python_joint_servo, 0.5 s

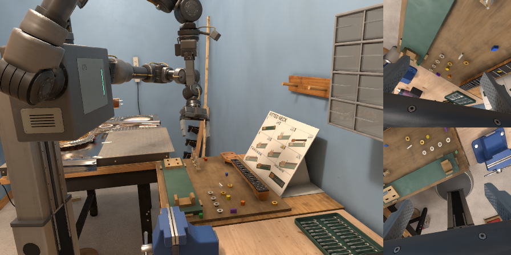R joints 152 -6 -135 100 -26 53 -158, 457 -13 1356, 0 0 -100, 0 -100 0, 110. L joints 78 65 -84 116 -62 9 82, 455 293 1093, 7 -50 -86, 87 46 -20, 110. Torso joints 905. Base. Camera 502 -921 1417, -5 97 -23, 100 4 -4
right.servo_j([2.655, -0.103, -2.359, 1.742, -0.457, 0.927, -2.766])
right.gripper.move(0.110)
left.servo_j([1.356, 1.130, -1.458, 2.024, -1.085, 0.161, 1.432])
left.gripper.move(0.110)
torso.move(0.905)
base.move(0.000, 0.000, 0.000)

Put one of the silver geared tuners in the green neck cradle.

right.servo_j([2.651, -0.104, -2.358, 1.747, -0.457, 0.917, -2.763])
left.servo_j([1.653, 0.970, -1.856, 2.030, -1.121, 0.090, 1.381])
torso.move(0.909)
